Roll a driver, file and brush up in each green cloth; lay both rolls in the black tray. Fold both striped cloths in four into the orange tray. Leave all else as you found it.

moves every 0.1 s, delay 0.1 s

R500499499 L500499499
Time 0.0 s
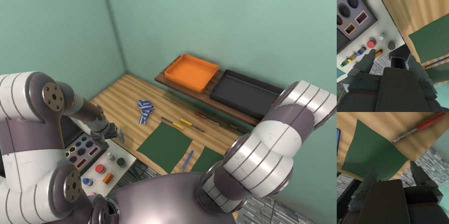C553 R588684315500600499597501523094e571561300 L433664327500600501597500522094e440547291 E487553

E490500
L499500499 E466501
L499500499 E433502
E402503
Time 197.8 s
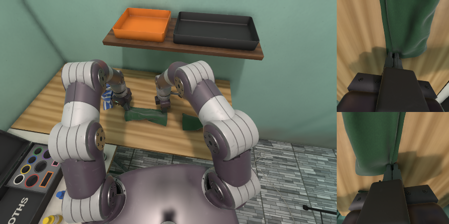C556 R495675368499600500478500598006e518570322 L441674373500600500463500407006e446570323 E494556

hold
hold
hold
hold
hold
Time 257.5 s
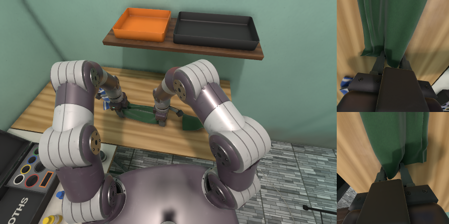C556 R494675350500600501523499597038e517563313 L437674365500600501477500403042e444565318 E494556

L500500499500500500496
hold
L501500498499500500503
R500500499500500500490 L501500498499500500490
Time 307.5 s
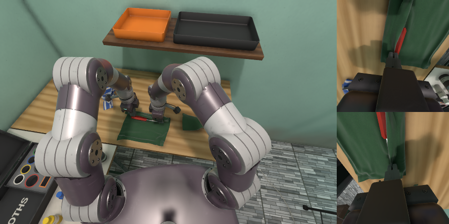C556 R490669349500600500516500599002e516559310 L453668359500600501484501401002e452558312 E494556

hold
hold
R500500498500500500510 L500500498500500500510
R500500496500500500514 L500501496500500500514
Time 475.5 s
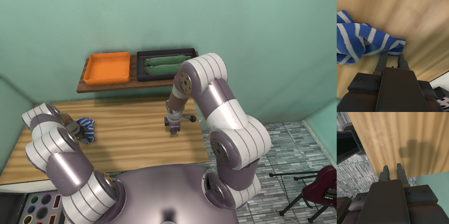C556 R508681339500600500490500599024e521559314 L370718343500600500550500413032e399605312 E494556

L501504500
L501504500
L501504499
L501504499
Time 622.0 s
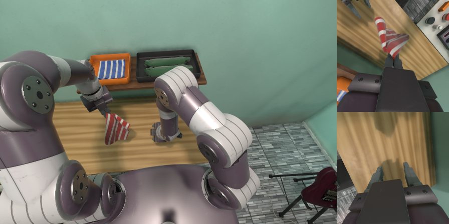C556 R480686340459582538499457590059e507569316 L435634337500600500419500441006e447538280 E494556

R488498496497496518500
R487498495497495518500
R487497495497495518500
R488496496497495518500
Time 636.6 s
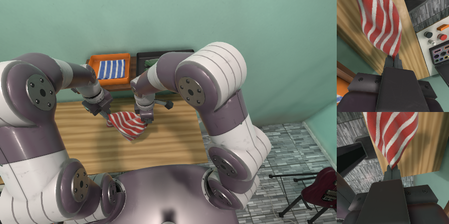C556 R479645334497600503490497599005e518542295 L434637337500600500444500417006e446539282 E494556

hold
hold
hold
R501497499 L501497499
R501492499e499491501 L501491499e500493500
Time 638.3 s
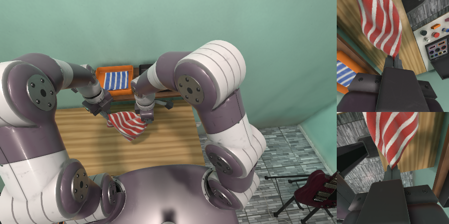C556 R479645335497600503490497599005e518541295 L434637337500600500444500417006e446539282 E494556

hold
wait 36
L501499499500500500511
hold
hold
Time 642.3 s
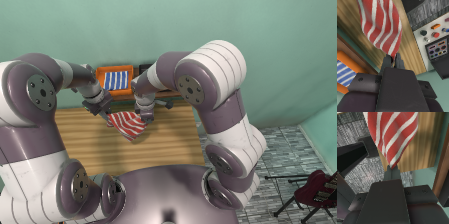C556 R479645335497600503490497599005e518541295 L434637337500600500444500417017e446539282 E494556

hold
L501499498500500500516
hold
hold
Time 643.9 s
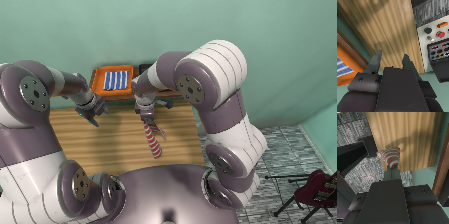C556 R480645334497600503490497599005e518541295 L425644336497599513457510410060e444540280 E494556

R509498500 L495521501513487503500
R508499500 L495521501513487502500
R508499499500500499500 L495521501513488502500
R508498499 L494521500513488502500
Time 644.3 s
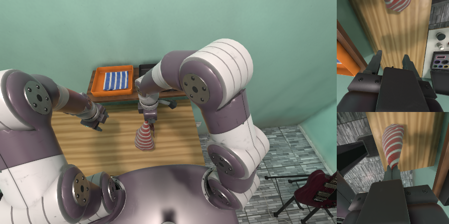C556 R483644335498600503490497599005e520540295 L422654337489595530474527407060e443543281 E494556

R508498499 L494521499513488501500
R509498499 L494520500514488500500e492513513
R509498500 L494520500514488500500e491515517
R508498500 L494521500514488500500
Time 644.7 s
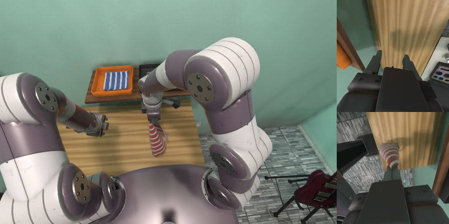C556 R487644335498600503490497599005e522539294 L419664338482587546491545411060e439549287 E494556

R508499500 L494521500514489499500
R507499499 L496519500512492497500
L502516499509498491500
L506514498506503486500
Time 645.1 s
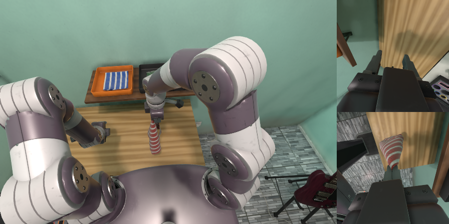C556 R489644335498600503490497599005e523539294 L418672338482579559505560420060e433558293 E494556

L507513497505505484500
L506511498504505487500
L504506498502503493500
hold
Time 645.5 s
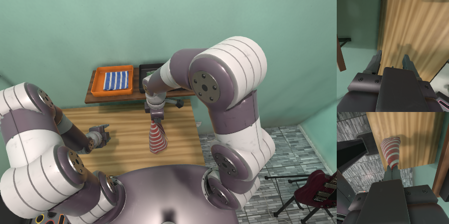C556 R489644335498600503490497599005e523539294 L420677337501577563511563423060e424563294 E494556

hold
L501498499
hold
hold
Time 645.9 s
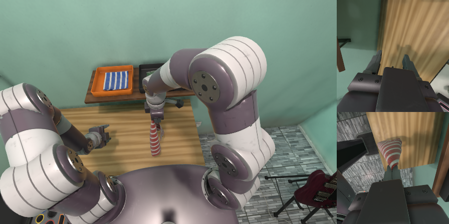C556 R489644335498600503490497599005e523539294 L420677337501577563511563423060e424563294 E494556

L503505499502502493500
L506511499504505487503
L507513498505506484500
L506512498505506484500
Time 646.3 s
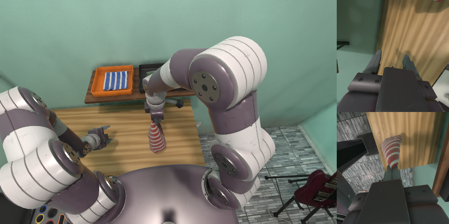C556 R489644335498600503490497599005e523539294 L422681337517573567517564425063e414570296 E494556

R501499499 L507511497505505484500
L507511497505505484500
L507511497505506484500
L507511497505506485500
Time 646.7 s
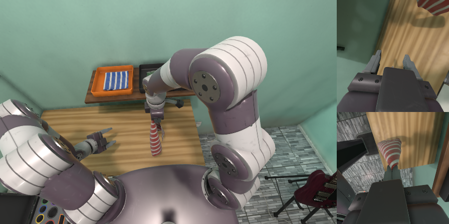C556 R489643335498600503490497599005e523539294 L424687337539561569527564428063e402582296 E494556

L507510497505506485500
L507510497504506484500
L509509497499506485500
L512506496495508487503
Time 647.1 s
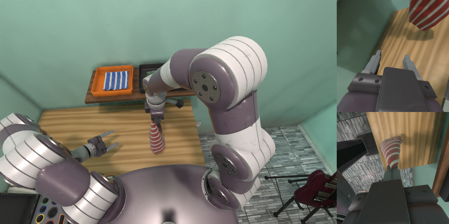C556 R489643335498600503490497599005e524539294 L428691336559546566535559428063e394596296 E494556

L513505496493509488500
L513506496493508487500
L513506496493508487500
L512505496493509487500
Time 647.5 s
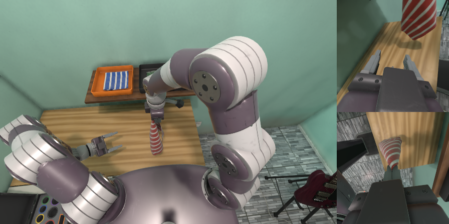C556 R489643335498600503490497599005e523539294 L433694334575539553535544417066e393603300 E494556

L512504496493509487500
L512504497493509487500
L512505497493509487500
L512505496493508487503
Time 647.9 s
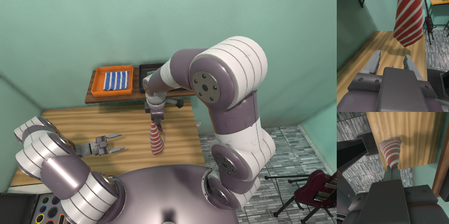C556 R489643335498600503490497599005e523539294 L438697333589527537530527408066e394613304 E494556

L512504496493508488500
L512504496493509488500
L511504496493509487500
L511504496493508486500
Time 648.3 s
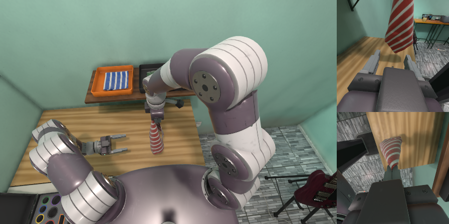C556 R489643335498600503490497599005e523539294 L442699331597512522520511403069e397625308 E494556

L511504496493508487500
L510503496494508488500
L506502497497504493500
L503500499499501498500
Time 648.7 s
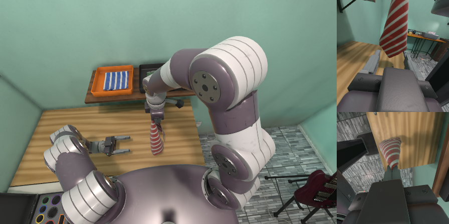C556 R489643335498600503490497599005e523539293 L446701330599497511511500401069e401637309 E494556

hold
L501499499
hold
hold
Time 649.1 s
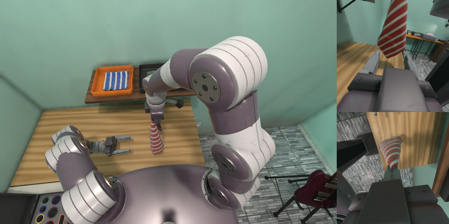C556 R489643335498600503490497599005e523539294 L446701330599496511511500401069e402637309 E494556

hold
L502499499
hold
hold
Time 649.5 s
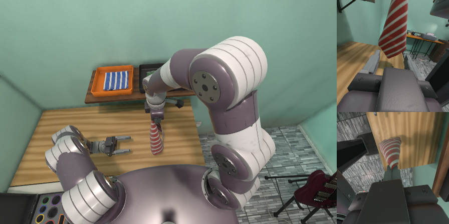C556 R489644335498600503490497599005e523539294 L446701330599497511511500401069e402637309 E494556

hold
hold
hold
hold
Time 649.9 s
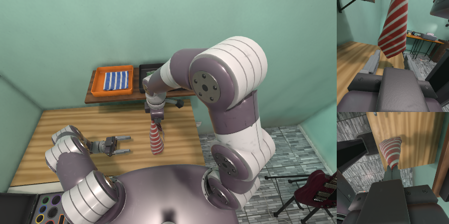C556 R489643335498600503490497599005e523539294 L446701330599497511511500401069e402637309 E494556

hold
hold
hold
hold
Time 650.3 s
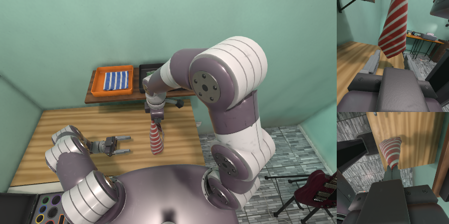C556 R489643335498600503490497599005e523539294 L446701330599497511511500401069e402637309 E494556

hold
hold
hold
hold
R501499500500504500500
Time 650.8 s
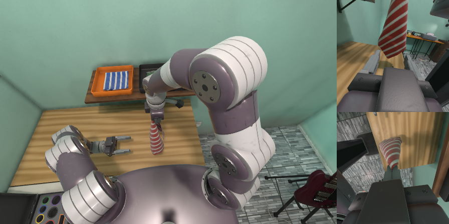C556 R489643335498600503490497599005e523539294 L446701330599497511511500401069e402637309 E494556

R501499501500508500500
R501499501500509501500
R501499500500509501500
R502499500500512500500
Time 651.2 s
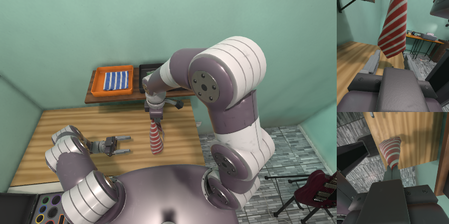C556 R489643335498600503501497600005e523539294 L446701330599497511511500401069e402637309 E494556

R502499501500515500500
R501499501500516501500
R501499501500517501500
R501499501500517501500
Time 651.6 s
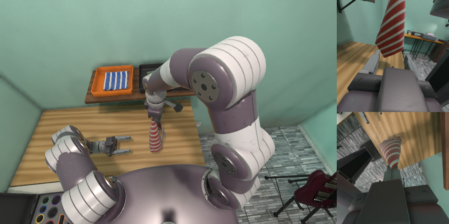C556 R489643336498600503524497597005e523539294 L446701330599497511511500401069e402637309 E494556

R501500501499516501500
R501500501499516500500
R501499501500517500500
R501499501500517501500
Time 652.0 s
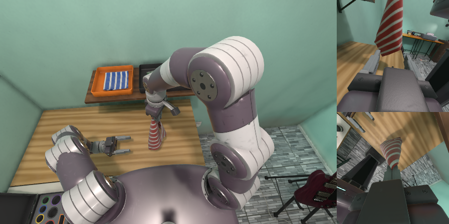C556 R489644337499600503548498588005e523539295 L446701330599497511511500401069e402637309 E494556

R501499501500516501500
R501499501500516501500
R501499501500516501500
R501499501500516501500
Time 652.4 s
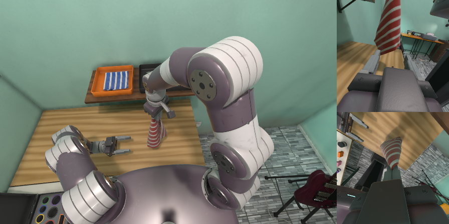C556 R489643338498600503569499573005e523540295 L446701330599497511511500401069e402637309 E494556

R501499501499517500500
R501500501499517500500
R501500502500516501500
R501499501500516501500
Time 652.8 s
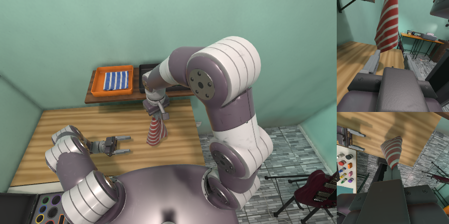C556 R489644339499600503585500553005e523540296 L446701330599497511511500401069e402637309 E494556

R501499501500517501500
R501499501500517501500
R501499501500516501500
R501499501500513500500
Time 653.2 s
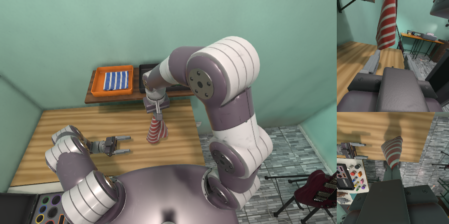C556 R489643340498600503596501529005e522540297 L446701330599497511511500401069e402637309 E494556

R501499501500510500500
R501499500500509501500
R502499500500508501500
R502499500500505500500
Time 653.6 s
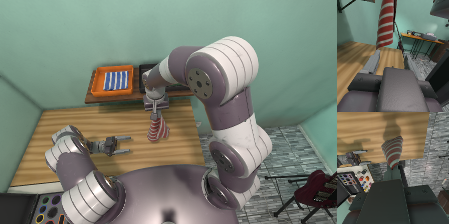C556 R489643341498600503599502513005e522540297 L446701330599497511511500401069e402637309 E494556

hold
hold
hold
hold
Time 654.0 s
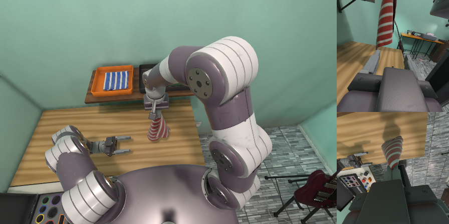C556 R489643341498600503599501510005e522541297 L446701330599497511511500401069e402637309 E494556

hold
hold
hold
hold
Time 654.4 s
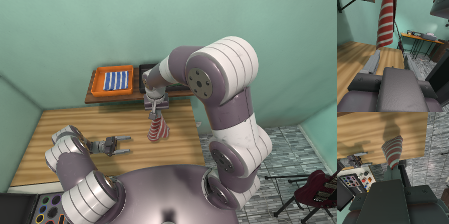C556 R489643341498600503599501511005e522541297 L446701330599497511511500401069e402637309 E494556

hold
hold
hold
hold
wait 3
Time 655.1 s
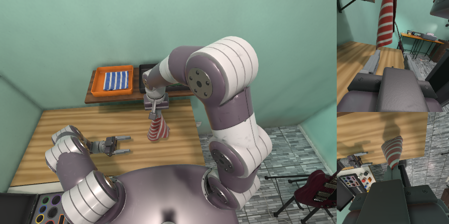C556 R489643341498600503599501511005e522541297 L446701330599497511511500401069e402637309 E494556

hold
hold
hold
hold
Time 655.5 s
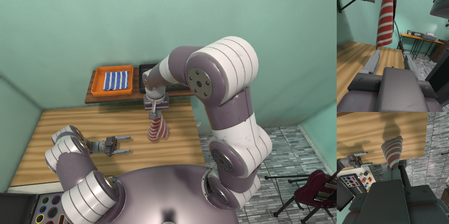C556 R489643341498600503599501511005e522541297 L446701330599497511511500401069e402637309 E494556

hold
hold
hold
hold
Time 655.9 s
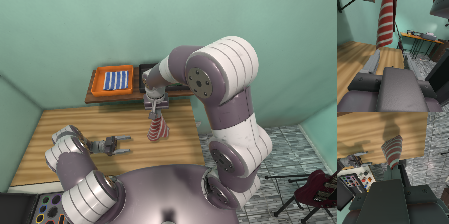C556 R489643341498600503599501511005e522541297 L446701330599497511511500401069e402637309 E494556

L511489498500496500493
L520478496500492500485
L523474496500491500500
L523474496500491500492
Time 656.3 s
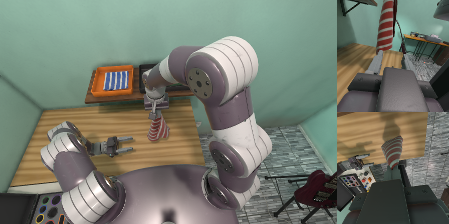C556 R489643341499600503599501511005e522541297 L453693329598497520520500402054e401628311 E494556

L522474495500491500500
L522474495500492500492
L523474496501492500500
L523474496501491500492
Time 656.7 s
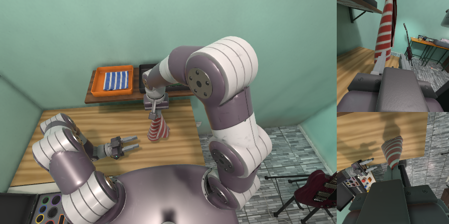C556 R489643341499600503599501511005e522541297 L463683328594497533533500406038e404616312 E494556

L523474495500491499500
L522475496500492499497
L522480500500495500500
L523486504500498500497
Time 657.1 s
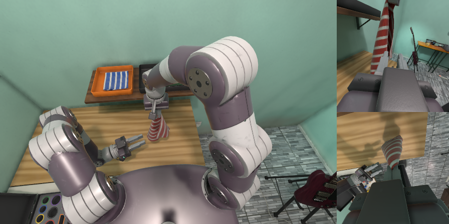C556 R489643341499600503599501511005e522541297 L472673327590497544544500410027e410608315 E494556

L524488507
L523489507
L514493503
L504497500
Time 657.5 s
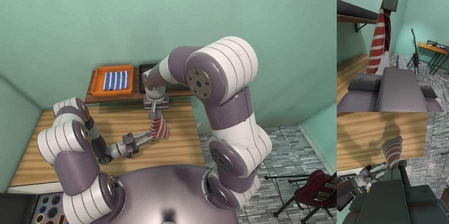C556 R489643341498600503599501511005e522541297 L480669330589497545545500410024e419605320 E494556

hold
L500499499
hold
hold
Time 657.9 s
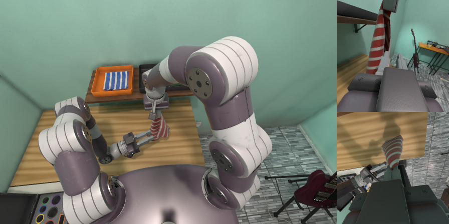C556 R489643341498600503599501511005e522541297 L481668330589497545545500411024e420605320 E494556

hold
hold
hold
hold
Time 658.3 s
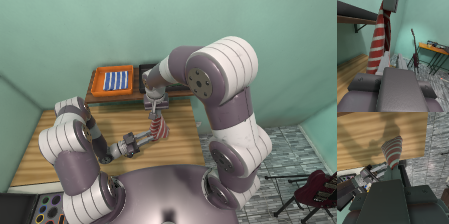C556 R489643341498600503599501511005e522541297 L480668330589497545545500410024e420605320 E494556

hold
hold
hold
hold
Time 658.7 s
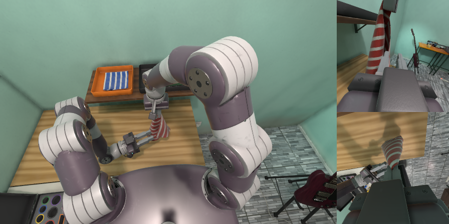C556 R489643341498600503599501511005e522541297 L480668330589497545545500410024e420605320 E494556

hold
hold
hold
L505498502501494500500
L509498505500488500500
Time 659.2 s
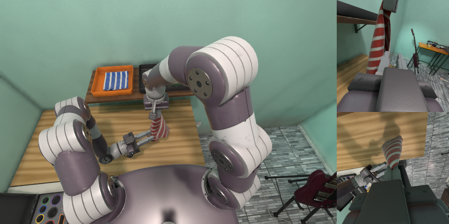C556 R489643341498600503599501511005e522541297 L481668330589496546546500411024e421605321 E494556

L510498505500485500500
L509498505500484500503
L509499504500484500500
L509499504500486500500
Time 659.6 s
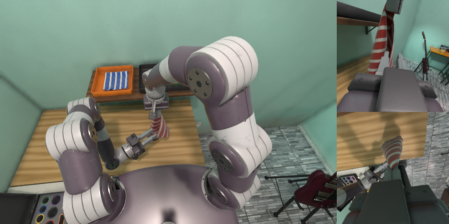C556 R489643341498600503599501511005e522541297 L484668333576496564564500424027e433609323 E494556

L510498506500491500500
L512498509
L513498510
L513499509
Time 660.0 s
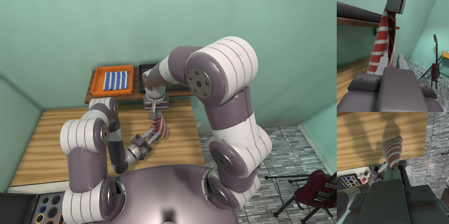C556 R489643341498600503599501511005e522541297 L489667337569496572572500431027e447609326 E494556

L512499507
L512499504e521494494
L512499502e520493491
L512499501e518495494
